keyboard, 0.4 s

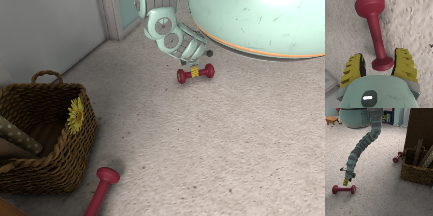R 157 572 867, 17 89 43, 22 39 -89, 62. Camera 684, 0 71 70, 100 0 0

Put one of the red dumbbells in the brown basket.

> d6 f47 w20 i2 q2 j1 x1
